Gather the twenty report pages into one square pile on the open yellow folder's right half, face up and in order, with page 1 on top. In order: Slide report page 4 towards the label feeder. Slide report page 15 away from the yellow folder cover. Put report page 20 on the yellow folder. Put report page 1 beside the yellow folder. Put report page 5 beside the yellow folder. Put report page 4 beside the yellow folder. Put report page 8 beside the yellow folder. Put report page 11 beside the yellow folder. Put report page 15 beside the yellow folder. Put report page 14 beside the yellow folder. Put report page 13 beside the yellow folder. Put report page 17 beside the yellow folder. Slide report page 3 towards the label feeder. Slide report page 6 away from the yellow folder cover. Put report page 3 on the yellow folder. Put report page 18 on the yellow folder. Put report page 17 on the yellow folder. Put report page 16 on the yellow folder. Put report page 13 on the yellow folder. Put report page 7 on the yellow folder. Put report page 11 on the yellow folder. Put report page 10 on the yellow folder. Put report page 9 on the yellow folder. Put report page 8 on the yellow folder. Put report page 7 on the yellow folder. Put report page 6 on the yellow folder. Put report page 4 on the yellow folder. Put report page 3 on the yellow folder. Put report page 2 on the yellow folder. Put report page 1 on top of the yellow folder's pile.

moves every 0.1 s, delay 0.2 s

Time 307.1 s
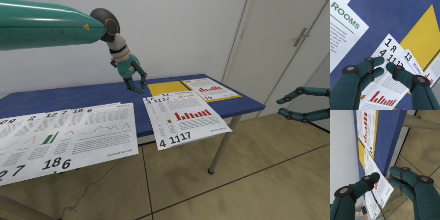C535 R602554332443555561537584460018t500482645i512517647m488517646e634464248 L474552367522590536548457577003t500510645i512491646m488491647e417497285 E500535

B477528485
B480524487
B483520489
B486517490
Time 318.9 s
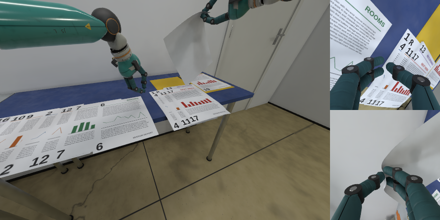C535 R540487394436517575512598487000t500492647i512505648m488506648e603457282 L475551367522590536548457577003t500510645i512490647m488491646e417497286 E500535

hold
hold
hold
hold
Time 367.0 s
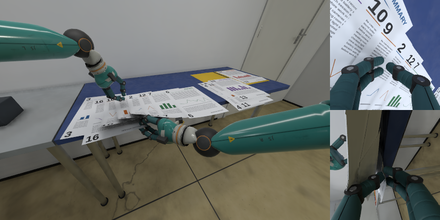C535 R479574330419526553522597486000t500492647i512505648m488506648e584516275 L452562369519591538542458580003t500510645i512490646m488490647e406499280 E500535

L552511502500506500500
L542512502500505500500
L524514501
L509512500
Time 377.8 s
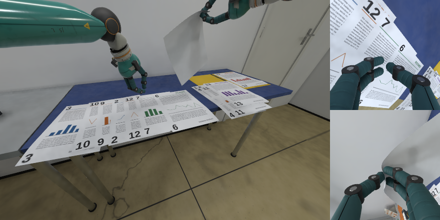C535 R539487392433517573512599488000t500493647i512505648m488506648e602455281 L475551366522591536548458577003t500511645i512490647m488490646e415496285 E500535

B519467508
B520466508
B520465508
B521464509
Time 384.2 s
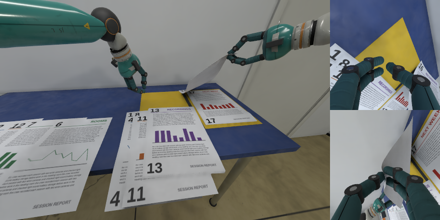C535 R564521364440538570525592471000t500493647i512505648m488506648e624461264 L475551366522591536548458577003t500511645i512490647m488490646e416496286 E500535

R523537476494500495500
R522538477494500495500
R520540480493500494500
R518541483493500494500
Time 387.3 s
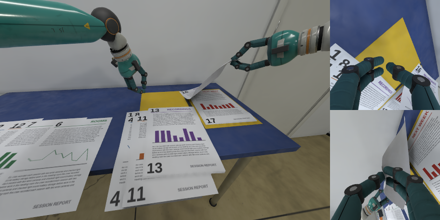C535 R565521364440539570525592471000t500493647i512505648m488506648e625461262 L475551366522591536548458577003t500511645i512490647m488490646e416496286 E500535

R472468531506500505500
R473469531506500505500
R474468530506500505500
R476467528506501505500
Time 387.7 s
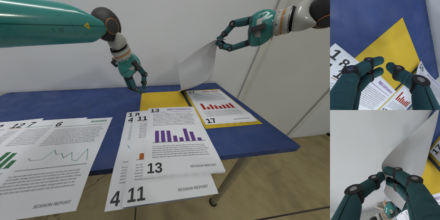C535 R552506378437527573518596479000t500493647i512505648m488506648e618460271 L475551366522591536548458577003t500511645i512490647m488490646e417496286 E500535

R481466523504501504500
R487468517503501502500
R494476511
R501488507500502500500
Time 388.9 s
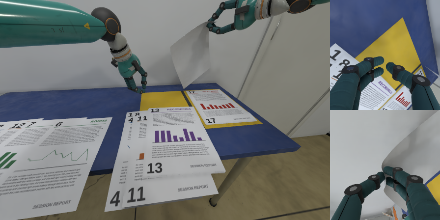C535 R548496389441520578512598484000t500493647i512505648m488506648e610462278 L475551366522591536548458577003t500511645i512490647m488490646e416496286 E500535

R527530469494500495500e521498478
R528533468494500495500e519497479
R527532469494500496500e516496481
R526536469493500495500e514497483
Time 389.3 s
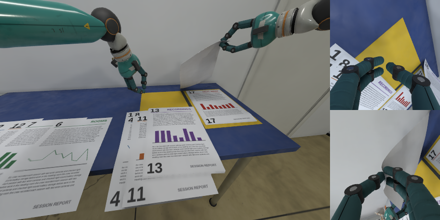C535 R559511375443531576519595476000t500493647i512505648m488506648e620464269 L475551366522591536548457577003t500511645i512490647m488490646e417496286 E500535

R525533471494499495500e512497484
R524536471493499495500e510500486
R522537473493500495500
R521540474493500495500
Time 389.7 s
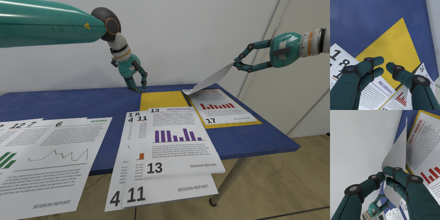C535 R571526362445542572525591467000t500493647i512505648m488506648e627463260 L475551366522591536548458577003t500511645i512490647m488490646e416496286 E500535

R520542476492500495500
R517543478492500494500
R514542481492500494500
R512541484493500494500
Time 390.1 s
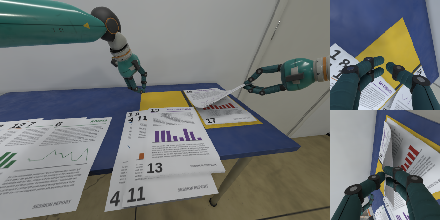C535 R581544351449554567532584457000t500493647i512505648m488506648e629465256 L475551366522591536548458577003t500511645i512490647m488490646e416496286 E500535

R510536487493500494500
R507531489493500495500
R504517494
R501506498
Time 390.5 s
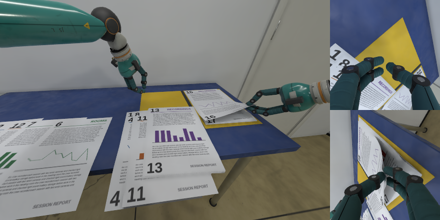C535 R586562344454565560539576448000t500493647i512505648m488506648e628469258 L475551366522591536548458577003t500511645i512490647m488490646e416496286 E500535

hold
hold
R502501497
R504502495m500494498
R503502496t500504497i500497498m500497498
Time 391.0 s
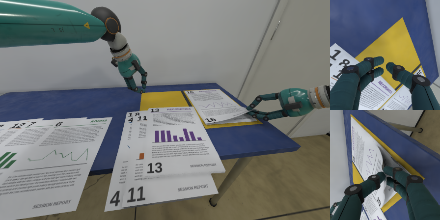C535 R586565343455567559540574447000t500493647i512505648m488506648e627470260 L475551366522591536548458577003t500511645i512490647m488490646e416496286 E500535

Rt500497498i500504498m500503498
R500500500t500492499i500509499m500507499
Rt500492499i500510499m500508499
hold
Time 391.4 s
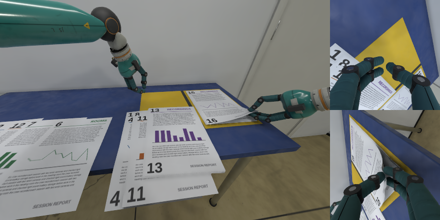C535 R587566341455567559540574447000t500492646i512505647m488507647e628470258 L475551366522591536548458577003t500511645i512490647m488490646e416496286 E500535

Ri500503500m500503500
hold
R502500498
R511498486
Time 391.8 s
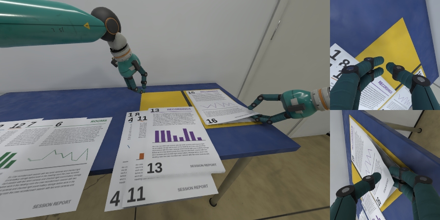C535 R588565341455567559540574447013t500484645i512515646m488514646e628470258 L475551366522591536548458577003t500511645i512490647m488490646e416496286 E500535

R520496473501499501500t500498500i500502500m500503500
R523489469503498502500
R522482471505497504500i500502500
R521475473507495506500
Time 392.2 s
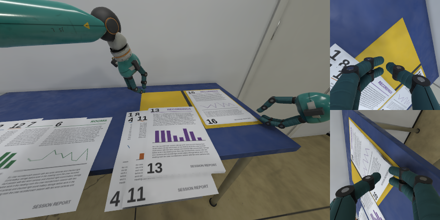C535 R593564333454566560540575448015t500483645i512515646m488515646e631468253 L475551366522591536548458577003t500511645i512490647m488490646e416496286 E500535

R518474476508494507500
R511483486
R503495496502499502500
hold
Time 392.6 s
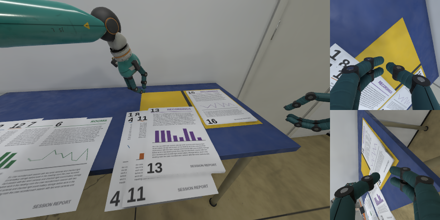C535 R602554322445555563537583458018t500482645i512517647m488517646e637462240 L475551366522591536548458577003t500511645i512490647m488490646e416496286 E500535

hold
hold
hold
R489504479502500501500t500497500i500503500m500503500 L478499491501499500500
R478508459503501502500 L456497483501497499500
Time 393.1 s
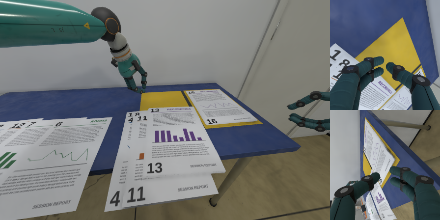C535 R602553322444554563536584459018t500482645i512517647m488517646e637462239 L475551366522591536548458577003t500511645i512490647m488490646e416496286 E500535

R474508451504502503500 L447496479501496499500
R474508451504501503500 L449496479501497499500
R475510452504501503500 L449498479501497499500
R474510454504501504500 L450497480501497499500
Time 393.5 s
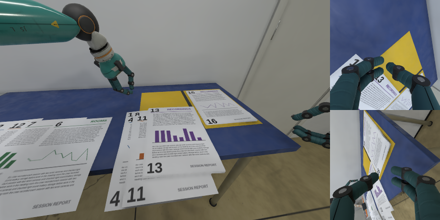C535 R594555308444550566533587462023t500479645i512519647m488520646e640462232 L459550361521590539545456578003t500511645i512490647m488490646e402496279 E500535

R473510454504501503500 L449497480500497500500
R470511458505500503500 L449497480500496500500
R463515472504500503500 L450497480501496499500
R456519484504500503500 L449497480501497499500
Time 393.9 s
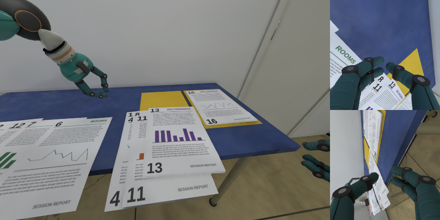C535 R582559287443543570527590466024t500479645i512520647m488520646e641466226 L437549351520589541541454579003t500511645i512490647m488490646e383493265 E500535

R452521492504500503500 L449497480501497499500
R450522495504500503500 L449497480501497499500
R452519502503500503500 L450497480501497499500
R456514510502500502500 L450497480501496500500
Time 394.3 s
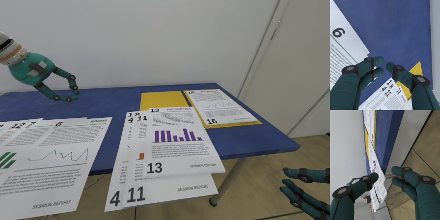C535 R564567278441536573523593472024t500479645i512520647m488520646e639483228 L414547342519588544535452580003t500511645i512490647m488490646e371486250 E500535

R461509519501500501500e483530517 L449497480501496500500
R467504526e483521521 L452497482501497499500
R473501527 L470498490
R480501523 L491500497500499500500
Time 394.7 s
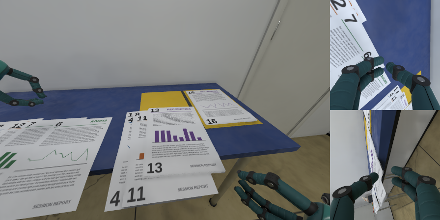C535 R544573282440531574519595476024t500479645i512520647m488520646e632502234 L391545333517587546531451581003t500511645i512490647m488490646e363477236 E500535

R489500514 L500500500
hold
hold
R501500500
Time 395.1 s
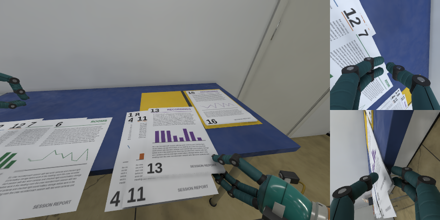C535 R535574292440531574519595476024t500479645i512520647m488520646e627507240 L384545330517586547529450581003t500511645i512490647m488490646e362474232 E500535

Rt500504500i500496500m500496500
Rt500505500i500495500
Rt500505500i500495500m500495500
Rt500505500i500495500m500495500
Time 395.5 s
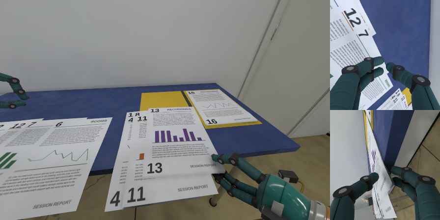C535 R535574292440531574519595476021t500481645i512518647m488519646e627507240 L384545330517587547529450581003t500511645i512490647m488490646e362474232 E500535

Rt500505500i500495500m500495500
Rt500505500i500495500m500495500
Rt500505500i500495500m500495500
Rt500505500i500495500m500495500
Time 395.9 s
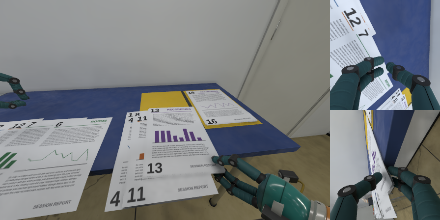C535 R535574292440531574519595476009t500487645i512512647m488513646e627507241 L384545330517587547529450581003t500511645i512490647m488490646e362474232 E500535

Rt500505500i500495500m500495500
Rt500505500i500495500m500495500
R500497500t500506500i500494500m500494500
R499483502498500499500t500502499i500493499m500493499
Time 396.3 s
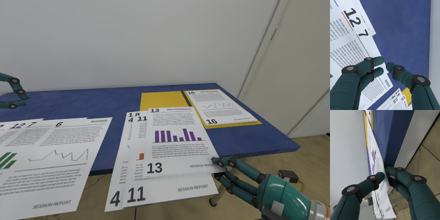C535 R535574292440531574519595476000t500491646i512508647m488509647e627507241 L384545330517587547529450581003t500511645i512490647m488490646e362474232 E500535

R496468505497500497500m500492499
R492458510496500496500t500508497i500494497m500495498e506470517
R488455515495500496500i500495497m500496497e502468524
R484455518e498471525
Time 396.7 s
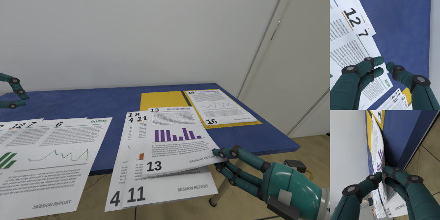C535 R534564293441535573522594473000t500489647i512505648m488505648e629502242 L384545330517587547529450581003t500511645i512490647m488490646e362474232 E500535

R483455519t500509497
R483455521501500501500m500494498
R483457523502500502500
R483457526503500503500
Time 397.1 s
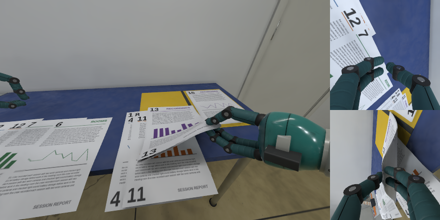C535 R527544301442539571525592470000t500491647i512507648m488508648e629489252 L384545330517587547529450581003t500511645i512490647m488490646e362474232 E500535

R484457528503500503500
R486458529504500503500
R487459530504500503500
R489460530504500504500
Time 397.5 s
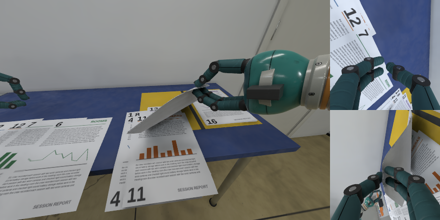C535 R520525313440534573521594474000t500491647i512507648m488507648e625480261 L384545330517587547529450581003t500511645i512490647m488490646e362474232 E500535

R492460531505500504500e493478511
R500461532504500503500
R509462533504500503500
R514461533504500503500
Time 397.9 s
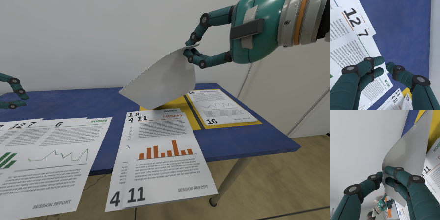C535 R516507326439526575516597480000t500491647i512507648m488508648e622470267 L384545330517587547529450581003t500511645i512490647m488490646e362473232 E500535

R517464533503500503500
R517469535503500503500
R517476538
R518486543501501501500
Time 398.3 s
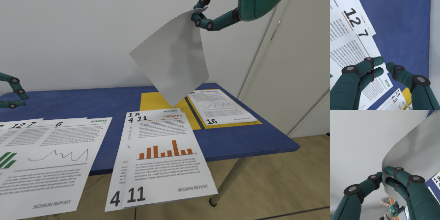C535 R522490342438519576512598485000t500491647i512507648m488508648e623461265 L384545330517587547529450581003t500511645i512490647m488490646e362473232 E500535

R519495547
R518501548
R519500549
R519500549
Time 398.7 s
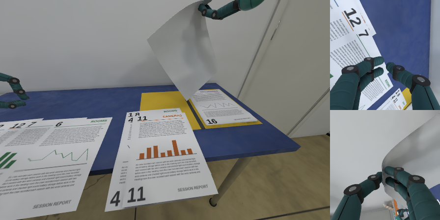C535 R530485361438518576511598486000t500491647i512507648m488508648e622459266 L384545330517587547529450582003t500511645i512490647m488490646e362473232 E500535

R519501548
R519501549
R517500546
R511500528
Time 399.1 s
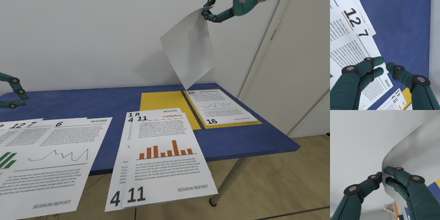C535 R538486383437518576511598486000t500492647i512507648m488508648e615463274 L384545330517587547529450581003t500511645i512490647m488490646e362473232 E500535

hold
hold
R501500500
hold
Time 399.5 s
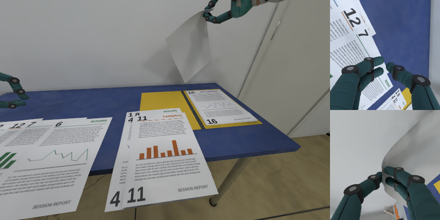C535 R541486393438518576511598486000t500492647i512507648m488508648e608465280 L384545330517587547529450581003t500511645i512490647m488490646e362473232 E500535

hold
hold
hold
hold
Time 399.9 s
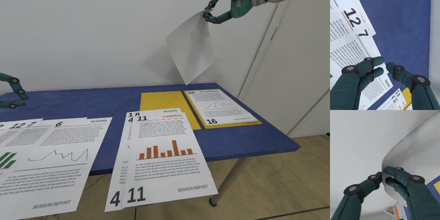C535 R542486393438518576511598486000t500492647i512507648m488508648e608465280 L384545330517587547529450581003t500511645i512490647m488490646e362473232 E500535

hold
hold
hold
hold
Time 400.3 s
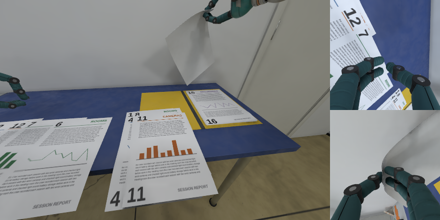C535 R542486393438518576511598486000t500492647i512507648m488508648e608465280 L384545330517587547529450581003t500511645i512490647m488490646e362473232 E500535

hold
hold
hold
hold
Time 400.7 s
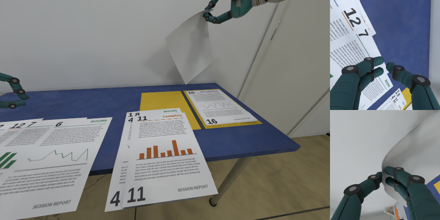C535 R542486393438518576511598486000t500492647i512507648m488508648e608465280 L384545330517587547529450581003t500511645i512490647m488490646e362473232 E500535

hold
hold
hold
hold
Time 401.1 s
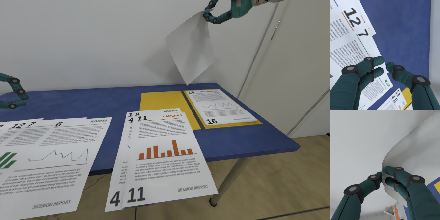C535 R542486393438518576511598486000t500492647i512507648m488508648e608465280 L384545330517587547529450581003t500511645i512490647m488490646e362473232 E500535

hold
hold
hold
R500503498 L521502508499502500500
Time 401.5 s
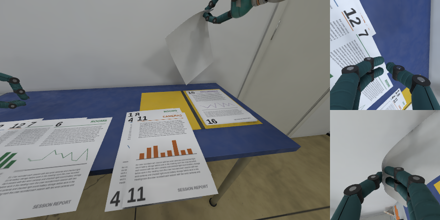C535 R542486393438518576511598486000t500492647i512507648m488508648e608465280 L384545330517587547529450581003t500511645i512490647m488490646e362473232 E500535

R500506496500499500500 L543503517499503501500
R503513493 L551503521499503501500
R507520490500499499500 L551502521499503501500
R514528484498499498500 L551503520499504501500
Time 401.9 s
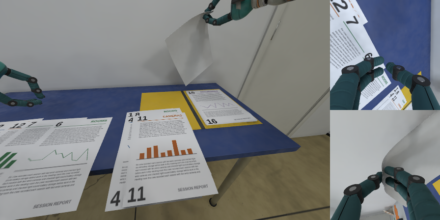C535 R542488392437518576511598486000t500492647i512507648m488508648e608466279 L396546335518587546532451581003t500511645i512490647m488490646e364478237 E500535

R519532477497499497500 L550503520499504500500
R523533472495500496500 L550503520499503500500
R525531470494500496500 L550503520499503501500
R527531469494499495500 L550503520499503501500
